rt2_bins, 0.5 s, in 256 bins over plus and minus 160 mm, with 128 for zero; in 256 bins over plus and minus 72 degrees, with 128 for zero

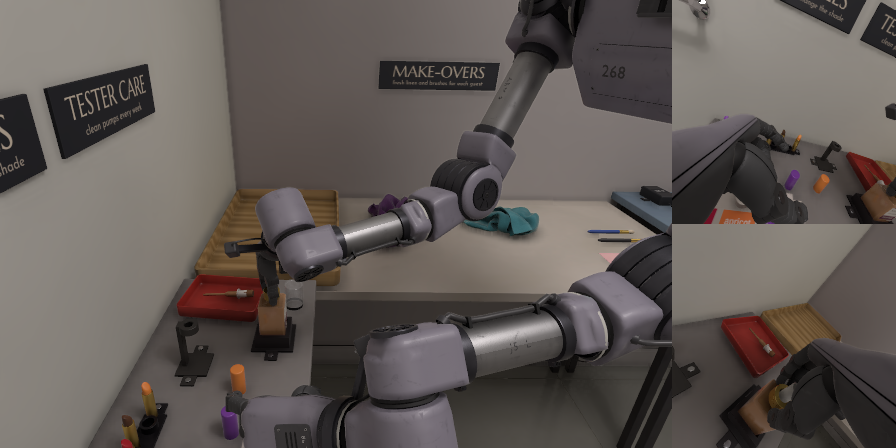R 540 -294 112, -1 1 -100, -12 -99 -1, 30, tips 15 24 124, 22 69 126, 5 68 125, -12 43 56, -28 40 51. L 617 -20 145, -12 -81 -57, -99 15 0, 46, tips 15 -4 124, 24 -88 126, 5 -43 74, -11 -40 66, -27 -38 59. Base. Camera 708 368 574, -37 -82 -43, -91 40 2

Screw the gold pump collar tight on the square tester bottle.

0 128 129 128 128 128 232 163 128 128 128 128 128 128 128 129 128 128 126 134 128 127 133 128 128 128 128 128 128 131 128 128 128 128 128 128 128 128 128 128 128 128 128 128 128 128 128 128
